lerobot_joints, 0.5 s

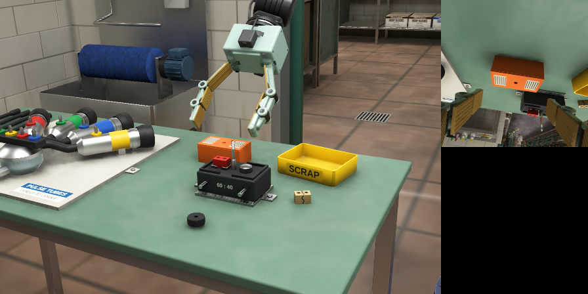R joints 63 49 112 -78 -45 22, 615 -643 87, 78 -1 -63, 0 100 -2, 124. Torso joints 163. Camera 1541 -139 424, -82 -46 -35, -47 88 -4
{"j1.pos": 63.2, "j2.pos": 49.2, "j3.pos": 112.1, "j4.pos": -78.3, "j5.pos": -44.9, "j6.pos": 22.4, "grip.pos": 71, "t1.pos": 162.8}

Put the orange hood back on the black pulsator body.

{"j1.pos": 63.9, "j2.pos": 50.5, "j3.pos": 111.9, "j4.pos": -77.5, "j5.pos": -46.4, "j6.pos": 21.5, "grip.pos": 71, "t1.pos": 163.1}
